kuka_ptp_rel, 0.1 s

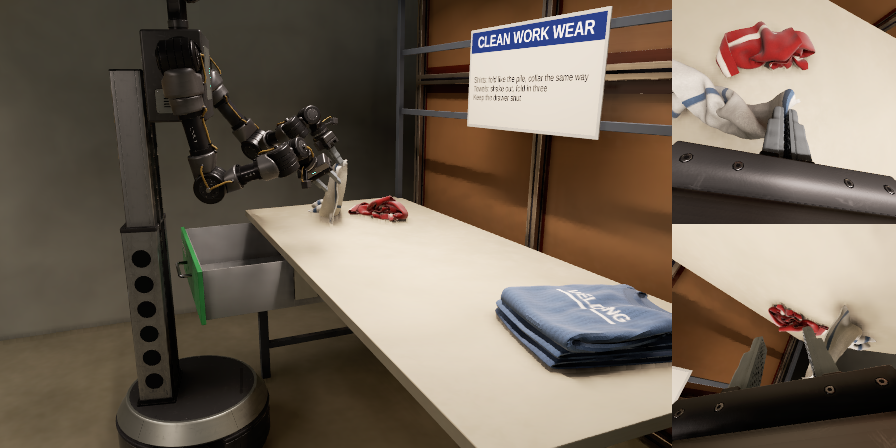R joints 6 -6 9 111 -67 -58 -14, 527 -105 1024, 63 47 -61, -77 38 -51, 44. L joints 32 11 -48 102 67 -97 -2, 600 164 1067, 55 0 -83, 25 -96 16, 4. Torso joints 945. Base. Camera 261 -1898 1340, 15 96 -24, 99 -16 -1

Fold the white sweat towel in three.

R: PTP_REL {A1 0.04, A2 0.15, A3 0.82, A4 -0.29, A5 -0.70, A6 1.63, A7 1.43}
L: PTP_REL {A1 2.78, A2 2.30, A3 -5.36, A4 1.94, A5 -0.25, A6 -0.49, A7 8.79}
L: GRIP(0.0)
